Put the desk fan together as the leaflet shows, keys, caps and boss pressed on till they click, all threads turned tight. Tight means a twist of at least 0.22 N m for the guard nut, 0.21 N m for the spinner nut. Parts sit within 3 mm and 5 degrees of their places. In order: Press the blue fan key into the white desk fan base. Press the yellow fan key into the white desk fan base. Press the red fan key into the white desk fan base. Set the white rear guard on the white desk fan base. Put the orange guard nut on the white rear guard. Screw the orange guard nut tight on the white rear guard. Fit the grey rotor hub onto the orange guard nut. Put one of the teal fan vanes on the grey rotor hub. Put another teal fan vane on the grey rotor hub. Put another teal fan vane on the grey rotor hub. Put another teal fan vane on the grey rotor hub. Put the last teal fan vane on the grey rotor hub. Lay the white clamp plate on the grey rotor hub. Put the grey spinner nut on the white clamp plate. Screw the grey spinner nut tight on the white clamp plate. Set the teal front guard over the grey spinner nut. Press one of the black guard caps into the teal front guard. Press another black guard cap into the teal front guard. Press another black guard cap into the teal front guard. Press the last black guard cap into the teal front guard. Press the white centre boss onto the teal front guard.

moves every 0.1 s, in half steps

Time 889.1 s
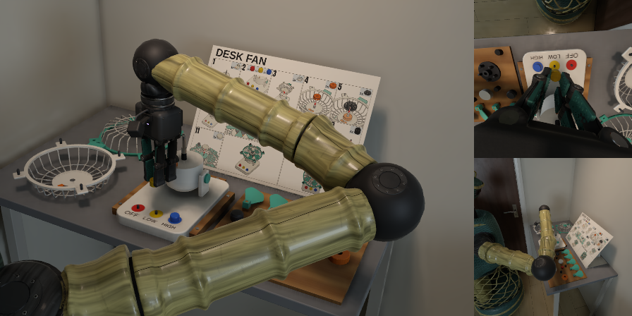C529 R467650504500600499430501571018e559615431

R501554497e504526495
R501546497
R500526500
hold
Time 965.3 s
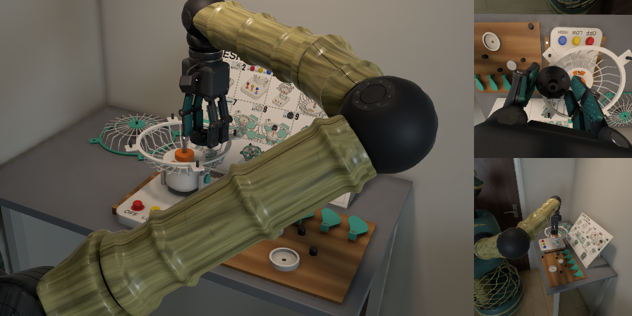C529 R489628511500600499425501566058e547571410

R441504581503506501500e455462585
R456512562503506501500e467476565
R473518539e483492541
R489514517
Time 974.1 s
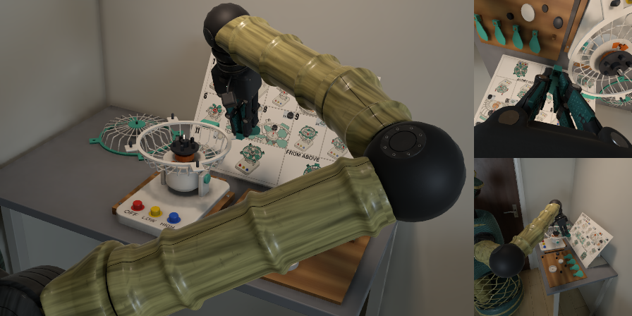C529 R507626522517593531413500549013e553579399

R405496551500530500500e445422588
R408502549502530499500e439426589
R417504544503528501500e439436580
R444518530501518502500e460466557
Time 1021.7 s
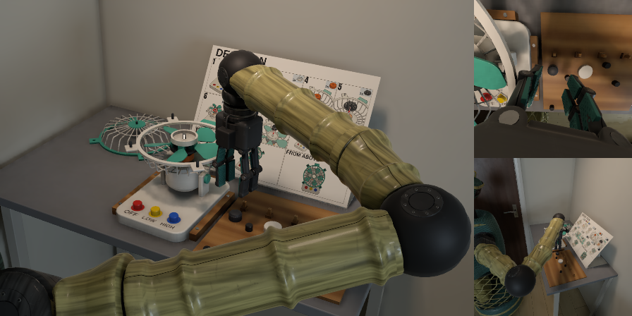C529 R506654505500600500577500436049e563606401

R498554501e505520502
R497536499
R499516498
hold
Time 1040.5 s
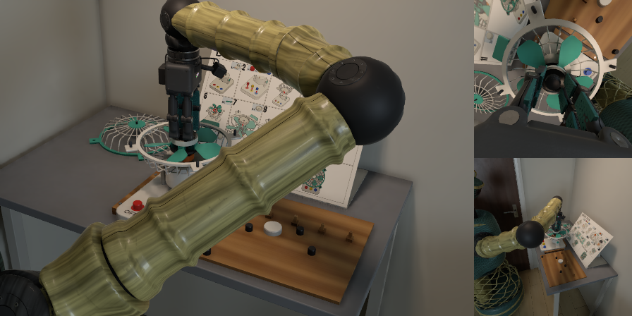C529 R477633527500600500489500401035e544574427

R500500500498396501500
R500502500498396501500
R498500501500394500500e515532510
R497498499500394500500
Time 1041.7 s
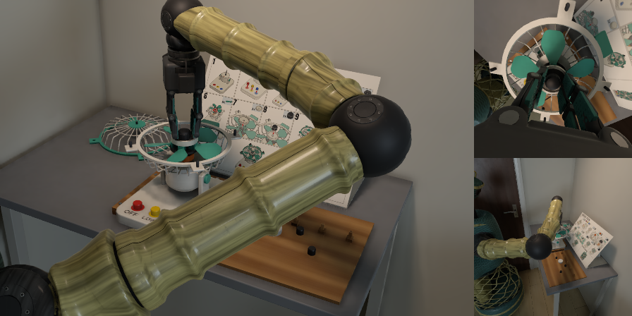C529 R477633527500600500598500521031e550589433

hold
hold
R500500500500520500500
R500500500500562500500e497488495
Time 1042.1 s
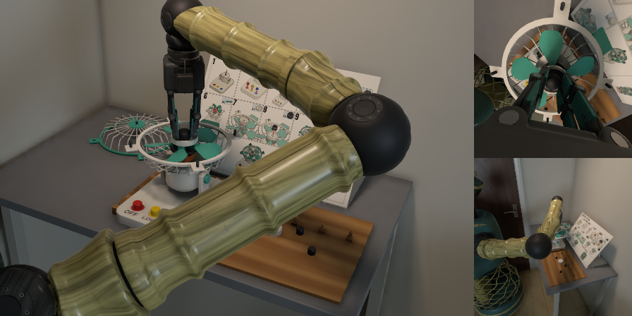C529 R477633527500600500600500509025e550588433

R500500500502594499500
R500500500502604499500e493476490
R500500500500606500500
R500500500500606500500e489474492
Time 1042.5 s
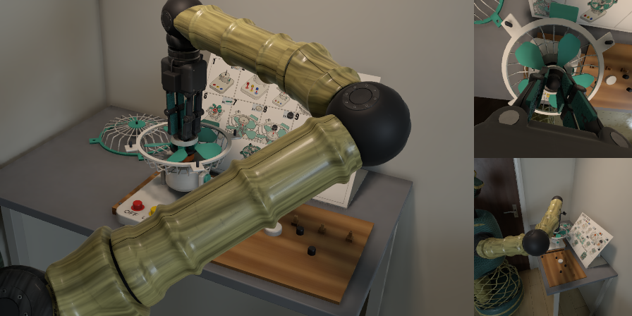C529 R477633527499600500576500436025e548583431

R500500500499604498500
R500500500499604498500e486472491
R500500500499606498500
R500500500499606498500e486470491
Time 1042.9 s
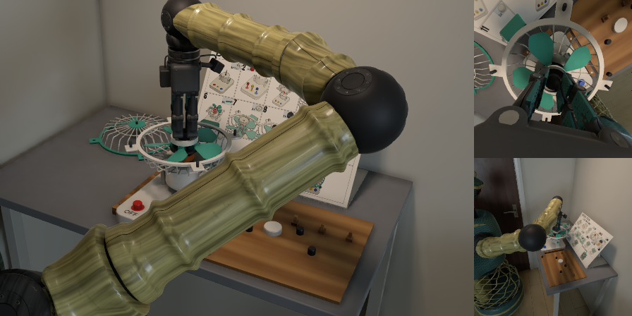C529 R477633527499600500517500402025e546577428

R500500500499606498500
R500500500499606498500e482466492
R500500500499606498500
R500500500499604498500e479464491
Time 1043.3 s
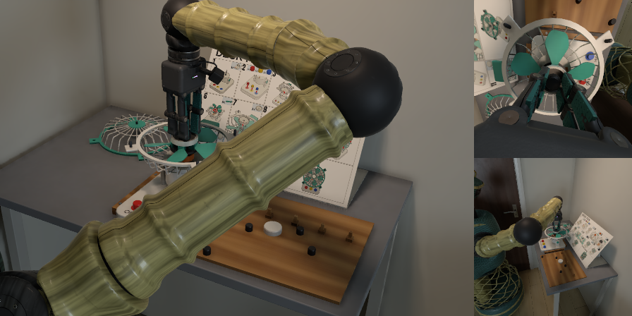C529 R477633527499600500441500419025e542570426

R500500500499604498500
R500500500499606498500e472460490
R500500500499610498500
R500500500499610498500e468454490
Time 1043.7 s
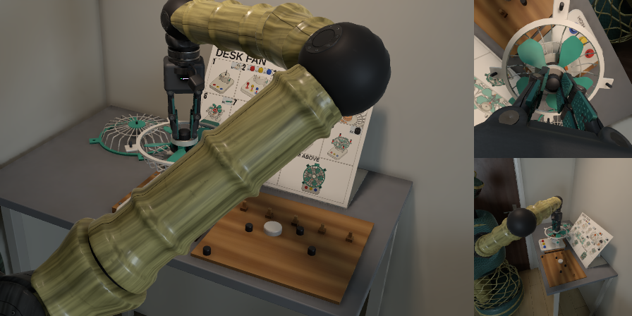C529 R477633527499600500400499497025e536562424

R500500500499610498500
R500500500499610498500e460450492
R500500500499610498500
R500500500499610498500e450448491
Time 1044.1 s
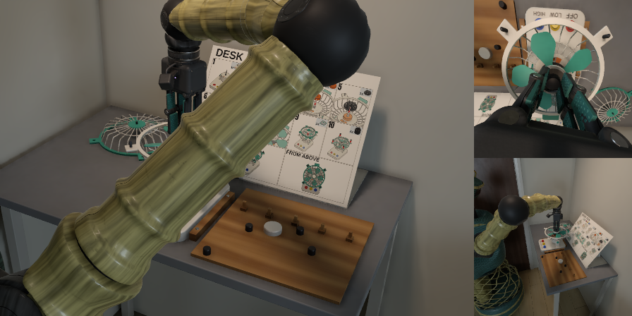C529 R477633527499600500431499572025e528551421

R500500500499612498500
R502500499499612498500e438444495
R502500499499610498500
R502500499499610498500e424442498
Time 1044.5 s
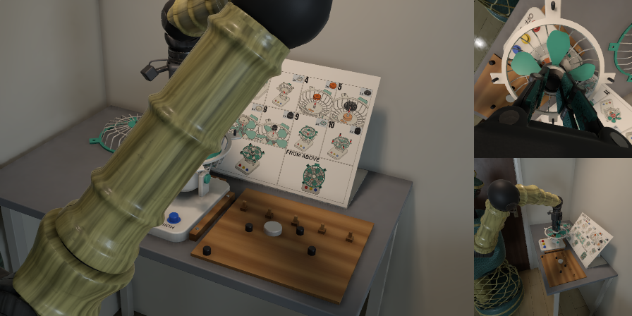C529 R477633527499600500497500600025e515539419

R502500499499610498500e420444499
R502500499499578498500
R502500499498532496500
hold
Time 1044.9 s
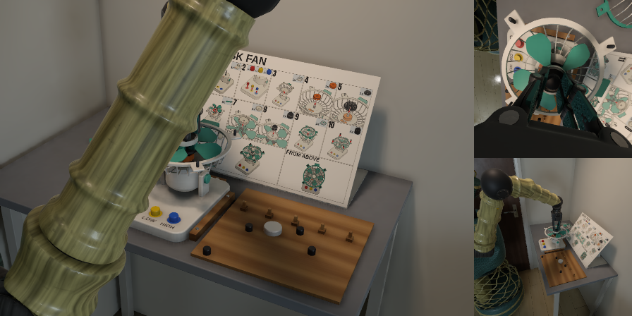C529 R477633527499600500551500586025e503531419

R502500499499500498500
R502500499499500498510
hold
hold
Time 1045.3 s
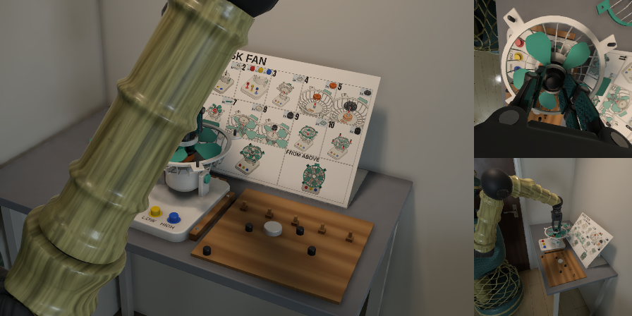C529 R478633527500600500551500586035e503531419

R498500501500498500500
R498500501500496500500
R497500499500466500500e531520499
R497500499500422500500
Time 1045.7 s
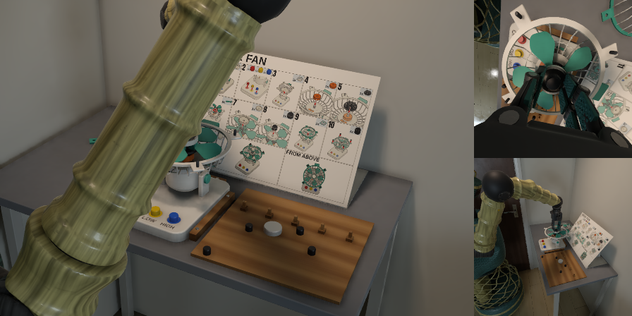C529 R477633527500600500534500594035e505532419

R500500500500396500500e576554502
R500500500498390501500
R500500500498390501500e570560508
R498500501500390500500
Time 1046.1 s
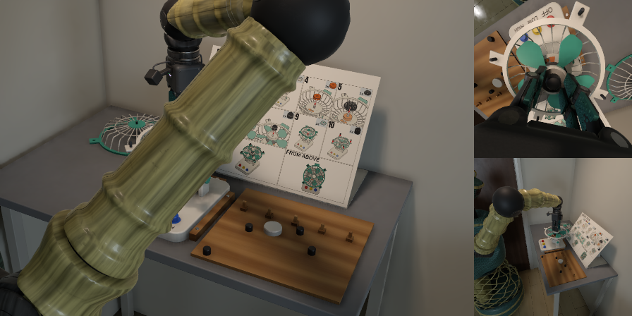C529 R477633527500600500453500588035e521544420

R500502500500390500500e558556510
R498500501500390500500
R498500501498390501500e547554511
R497500499498390501500
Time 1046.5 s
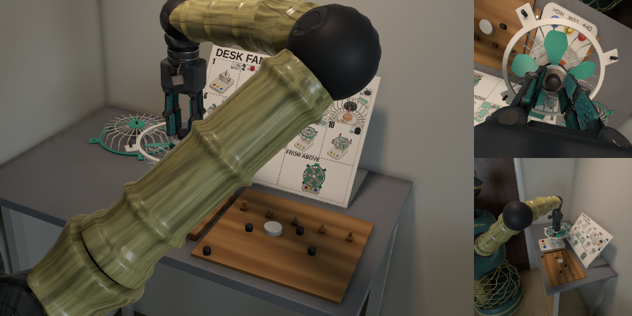C529 R477633527500600500403500525035e532556423

R500502500500390500500e538550511
R500500500500390500500
R498500501498392501500e529544512
R498500501498394501500
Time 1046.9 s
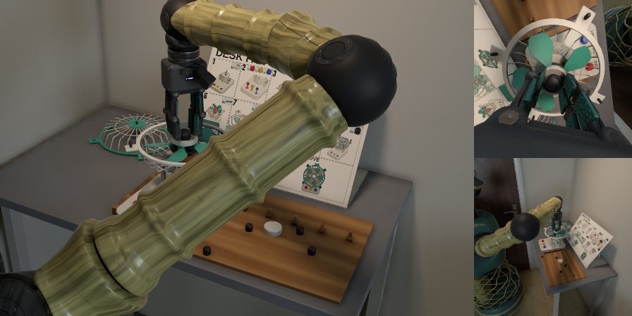C529 R477633527500600500416500445035e539566425

R498500501500394500500e524540510
R497500499500394500500
R499502498500396500500e519534510
R500500500500396500500
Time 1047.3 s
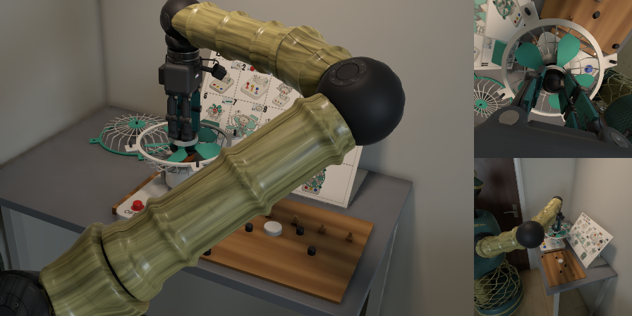C529 R477633527500600500471500404035e544574427

R500500500500394500500e517534511
R498500501498394501500
R498500501498396501500e513530511
R497500499500396500500
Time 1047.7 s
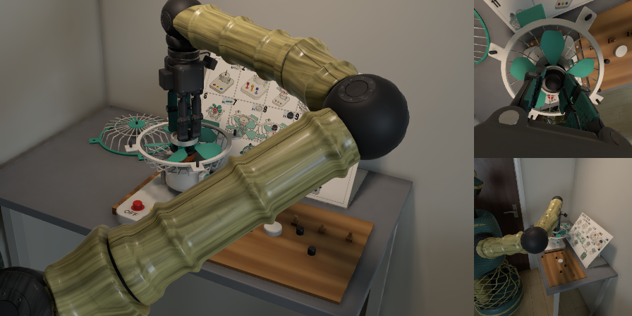C529 R477633527500600500557500418035e547580430

R497500499500394500500e512530510
R498500501500394500500
R500500500500396500500e510528510
R500500500500396500500
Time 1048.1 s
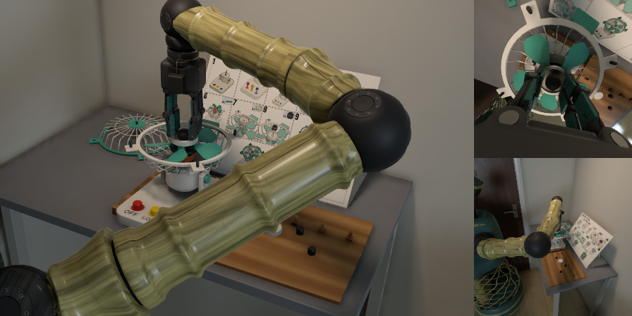C529 R477633527500600500596500474035e549586432

R500500500500402500500
R498500501500438500500
R497500499498478501481e503510505
hold
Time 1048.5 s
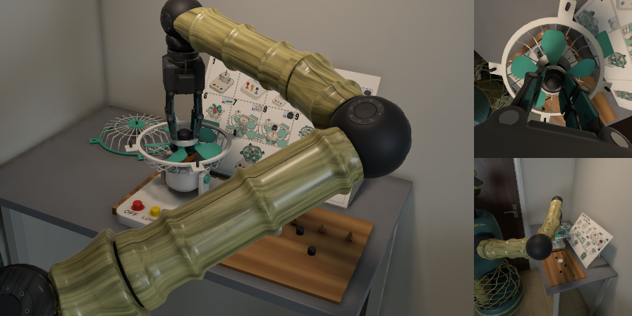C529 R477633527500600500598500521029e550589433

hold
hold
R500500500500508500500
R500500500502544499500
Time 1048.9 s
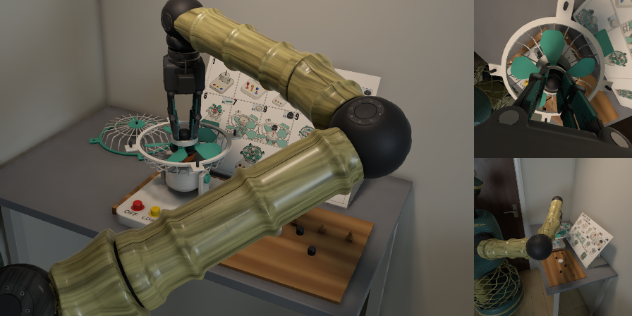C529 R477634527500600500598500519025e550590433

R500500500502584499500e494480492
R500500500500602500500
R500500500500606500500e491476491
R500500500499606498500
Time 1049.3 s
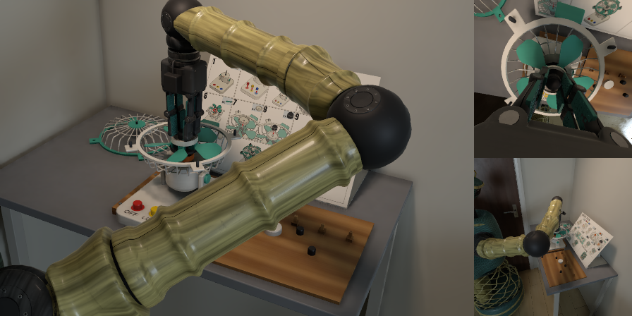C529 R477634527499600500581500442025e549585431

R500500500499604498500e489474492
R500500500499604498500
R500500500499606498500e486470491
R500500500499606498500
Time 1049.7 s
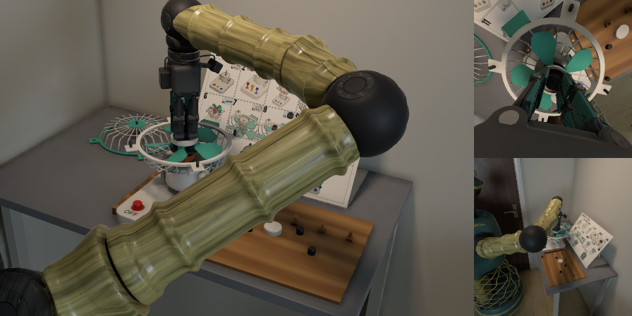C529 R477634527499600500516500401025e546579429

R500500500499606498500e485468492
R500500500499606498500
R500500500499606498500e482466492
R500500500499606498500
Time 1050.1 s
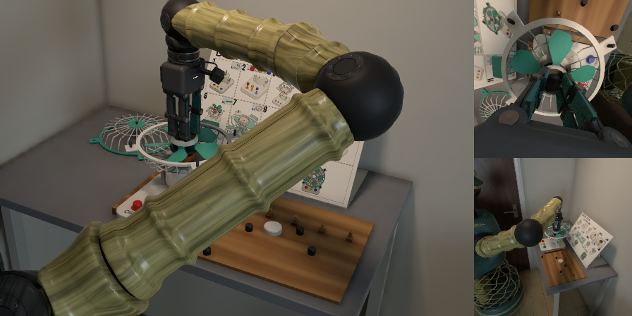C529 R477634527500600500440500420025e543572427

R500500500500604500500e479466491
R500500500500606500500
R500500500499608498500e474460489
R500500500499610498500
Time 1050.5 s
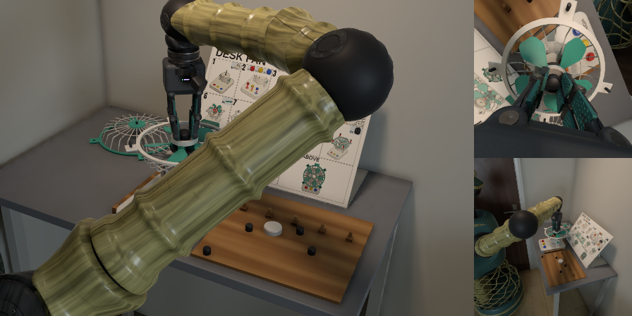C529 R477634527500600500401500489025e538564424

R500500500500610500500e468454490
R500500500499610498500e465454489
R502500499499612498500
R500500500499612498500e453448489
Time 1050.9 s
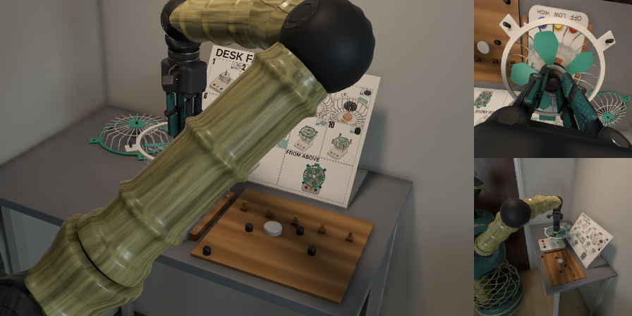C529 R477634527499600500425499567025e530553422

R500500500499610498500
R500500500499610498500e443444492
R500500500499610498500
R502500499499610498500e430442497
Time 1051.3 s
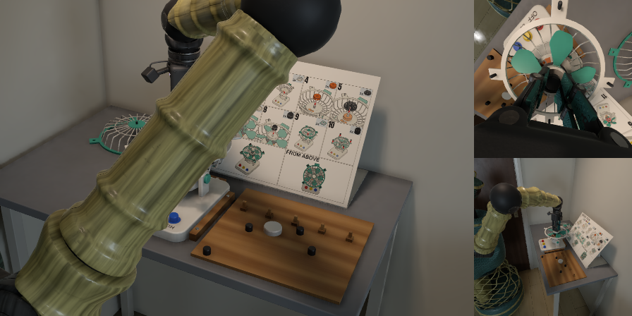C529 R477634527499600500499500600025e518542420

R502500499499610498500e424442498
R502500499499594498500e430450501
R502498499498550496500
R502498499499514498500
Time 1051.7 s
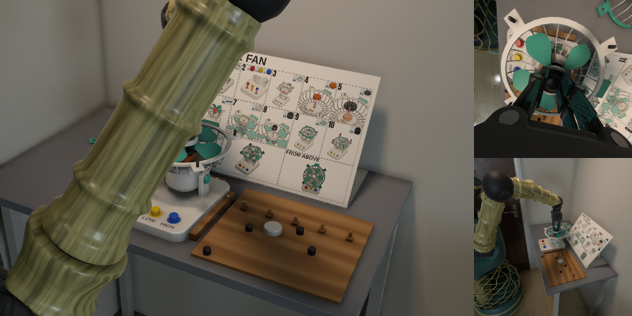C529 R477634527500600500551500586025e505532419

hold
hold
hold
R502498499499500498510
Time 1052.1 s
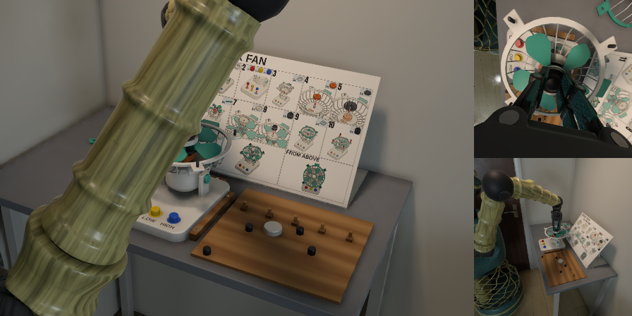C529 R477634527499600500551500586026e505532419

hold
hold
R496500502500498500500
R498500501500480500500
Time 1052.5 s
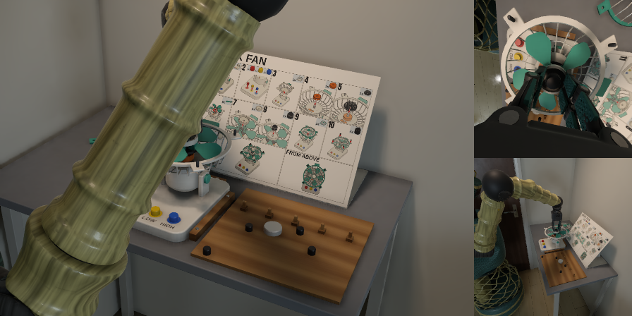C529 R477634527500600500549500587035e505532419

R498500501500438500500e547534500
R499500498500404500500e573552502
R502502499500392500500e577558504
R498500501500390500500
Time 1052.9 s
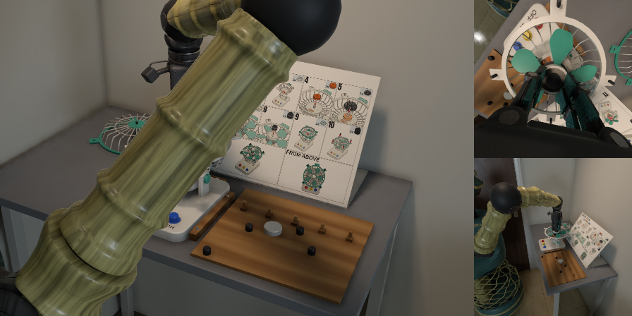C529 R478634527500600500481500598035e518541420

R496500500498390501500e561558508
R498500501498390501500
R503502501498390501500e553556510
R498500501500390500500
